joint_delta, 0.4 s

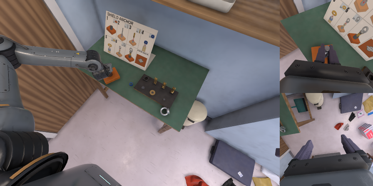R joints -26 130 18 106 -65 30 -53, 448 -437 333, 1 1 -100, 1 -100 -1, 94. L joints 94 70 -123 112 -54 -56 -11, 492 489 140, 53 50 -68, 69 -72 0, 15. Torso joints 560. Base. Head 33 66. Camera 210 33 770, 34 22 -91, 54 -84 0

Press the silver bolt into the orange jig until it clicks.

L489496495492523497489485 B500500500
